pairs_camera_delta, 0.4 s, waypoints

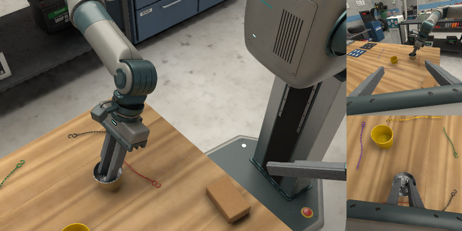R -156 135 861, -31 82 49, -67 -55 50, 21. L 143 137 562, -84 1 54, 39 -69 61, 128. Camera 761, 0 -68 -74

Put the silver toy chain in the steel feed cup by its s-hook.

R: position x=+5 y=-44 z=-41 | L: position x=+0 y=+0 z=+0 rotation rx=-0.1 ry=+0.0 rz=+0.0
